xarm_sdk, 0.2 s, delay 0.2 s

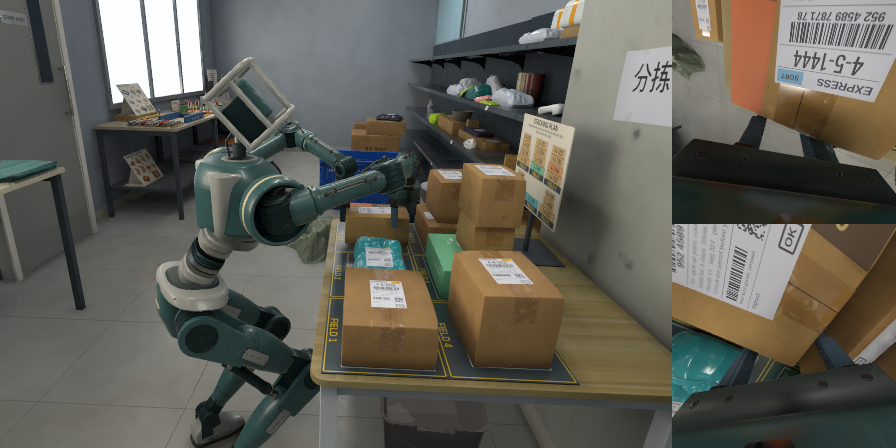R 574 -82 808, 1 -4 -100, 99 16 0, 78. L 442 103 802, 18 34 -92, -53 -76 -38, 44. Base. Camera -360 -1195 1307, 48 81 -34, 86 -50 3
right.set_servo_cartesian([574.4, -82.3, 807.7, 179.7, 2.3, 99.1])
right.set_gripper_position(599)
left.set_servo_cartesian([442.1, 102.7, 801.8, -157.6, 2.4, -33.6])
left.set_gripper_position(337)
base.move(0.0, 0.0, 0.0)

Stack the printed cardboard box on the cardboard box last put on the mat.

right.set_servo_cartesian([564.1, -74.2, 823.4, 180.2, 1.7, 100.6])
right.set_gripper_position(553)
left.set_servo_cartesian([444.4, 98.3, 818.0, -157.9, 1.8, -33.7])
left.set_gripper_position(340)
base.move(0.1, -0.2, 0.0)
